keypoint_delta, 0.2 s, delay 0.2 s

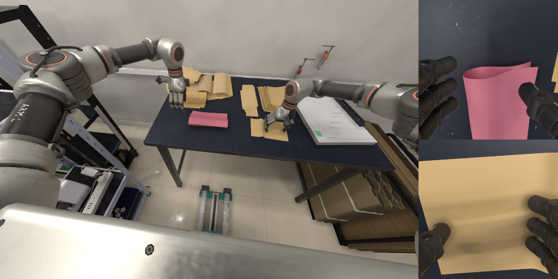R 357 553 510, -1 100 0, -98 -1 18, 75, tips 0 -47 145, 23 46 146, 0 46 147, -23 46 146. L -139 440 573, 0 100 0, 20 0 98, 60, tips 0 40 145, 23 -38 147, 0 -38 147, -23 -37 146. Camera 1320, 0 79 62, 100 0 0

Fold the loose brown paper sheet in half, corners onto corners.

R500506500495500500506500498t500504500i500497500m500497500r500497500 L500500500499500496501500505t500500500i500500500r500500500
